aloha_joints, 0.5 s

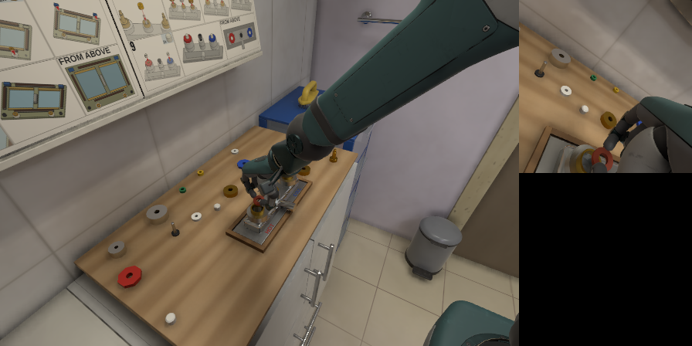R joints 19 9 130 4 1, 503 -138 143, 0 1 -100, 94 -34 0, 11, tips 18 28 107, 18 63 108, 6 45 63. Torso joints 582. Base. Camera 268 228 553, 43 -67 -61, -85 -52 -2
[0.333, 0.158, 2.270, 0.070, 0.011, 0.11, 0.018, 0.028, 0.107, 0.018, 0.063, 0.108, 0.006, 0.045, 0.063, 0.582, 0.000, 0.000, 0.000]

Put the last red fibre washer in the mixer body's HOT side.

[0.345, 0.193, 2.289, 0.000, 0.218, 0.00, 0.018, 0.038, 0.102, 0.020, 0.051, 0.103, 0.006, 0.045, 0.063, 0.581, 0.000, 0.000, 0.000]
